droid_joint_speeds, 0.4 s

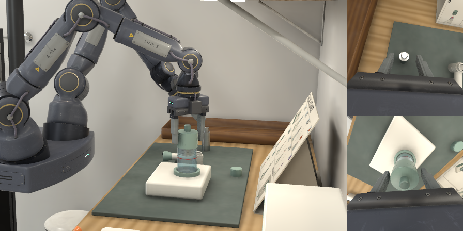R joints -32 48 -22 73 -4 67 63, 547 -61 964, 0 0 -100, 70 71 0, 73. L joints 15 18 -6 120 46 -7 114, 497 353 927, 64 10 -76, 16 -99 0, 53. Torso joints 502. Base. Camera 896 -1514 1343, -25 94 -21, 96 26 1

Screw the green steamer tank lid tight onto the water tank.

[0.25, -0.05, 0.45, 0.00, -0.36, 0.03, -1.73, 0.33, 0.00, 0.00, 0.00, 0.00, 0.00, 0.00, 0.00, 0.52, 0.000, 0.000, 0.000, 0.000]
